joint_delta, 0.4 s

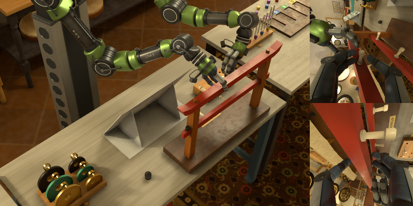R joints -23 24 96 -26 -60 -128, 702 1 370, 46 28 -84, -86 39 -34, 49, tips 0 -34 145, 12 33 146, -12 33 146. L joints 7 39 65 32 -103 -89, 686 99 365, 3 -94 -34, 4 34 -94, 25, tips 0 21 145, 12 -21 147, -12 -20 147. Torso joints 693. Base. Camera 1161 -1202 1587, -37 58 -72, 84 54 1

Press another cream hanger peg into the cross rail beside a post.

R475518543490436490502t500499500i500501500m500500500 L581469521571455557499t500499500i500499500m500500500 B500500500
